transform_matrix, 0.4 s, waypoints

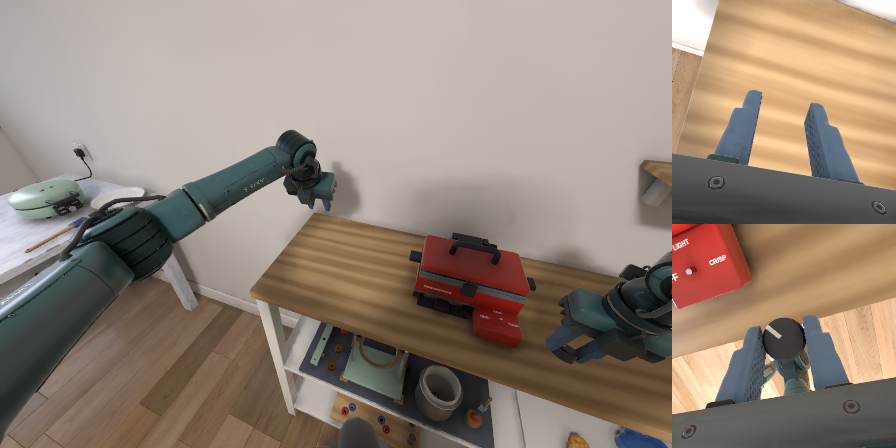R 373 -372 98, 14 7 -99, -39 -91 -12, 31. L 684 92 176, 49 -12 -87, -21 -98 2, 36. Base. Head 4 36. Camera 117 6 523, 81 6 -58, 7 -100 0
right matrix: 0.910 -0.393 0.136 0.373 -0.405 -0.911 0.075 -0.372 0.095 -0.123 -0.988 0.098; gripper: 0.031
left matrix: 0.848 -0.212 0.486 0.684 -0.176 -0.977 -0.120 0.092 0.500 0.016 -0.866 0.176; gripper: 0.036
base: 0.000 0.000 0.000
head: 0.073 0.621

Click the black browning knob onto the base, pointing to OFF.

right matrix: 0.954 0.116 0.278 0.406 0.069 -0.983 0.173 -0.329 0.293 -0.145 -0.945 0.096; gripper: 0.000
head: 0.073 0.624
